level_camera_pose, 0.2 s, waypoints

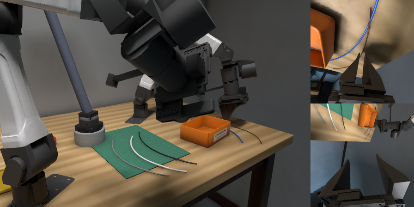R 53 119 452, 59 54 60, 6 -77 64, 75. L 279 292 867, 22 97 -11, 51 -2 86, 14. Camera 324, 0 26 97, 100 -1 0
R513530363559554560506423564075 L570573467522597489551498586014

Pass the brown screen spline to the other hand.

L568573468518598493550498587014
